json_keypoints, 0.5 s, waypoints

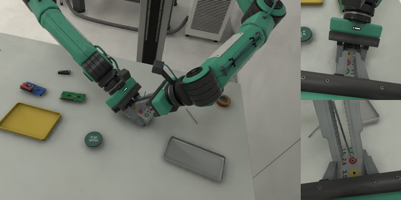R 712 57 20, 30 77 -56, 93 -36 0, 44. L 710 43 82, -25 -66 -71, -93 37 -1, 14. Camera 1122 73 552, -67 -1 -74, -13 99 10
{"right": {"points": [677.0, -36.0, 87.7, 682.6, 68.1, 20.2, 742.3, 45.2, 20.1]}, "left": {"points": [740.2, 121.7, 167.0, 694.2, 48.9, 81.7, 725.9, 36.5, 82.1]}}

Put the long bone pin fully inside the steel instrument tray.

{"right": {"points": [675.1, -41.2, 105.7, 675.4, 64.2, 37.5, 744.5, 37.8, 37.0]}, "left": {"points": [739.9, 119.9, 169.7, 694.3, 47.6, 83.7, 725.9, 35.2, 84.2]}}
